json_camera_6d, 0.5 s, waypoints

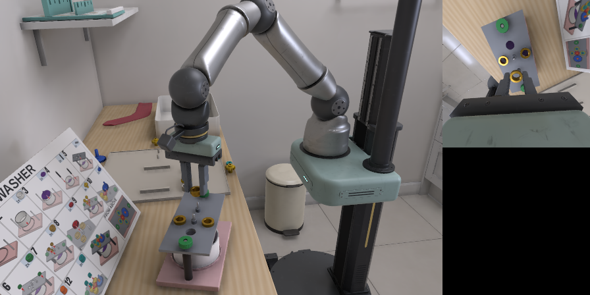R -56 87 748, 3 90 43, -92 -14 36, 27. Base. Camera 1372, -3 -91 -42
{"arm": {"position": [-0.056, 0.087, 0.748], "rotation": [-0.380, 0.404, -0.832, -0.925, -0.138, 0.355], "gripper": 0.027}, "base": [0.000, 0.000, 0.000]}

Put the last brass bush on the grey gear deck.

{"arm": {"position": [-0.066, 0.146, 0.711], "rotation": [-0.149, 0.424, -0.893, -0.989, -0.041, 0.145], "gripper": 0.000}, "base": [0.000, 0.000, 0.000]}
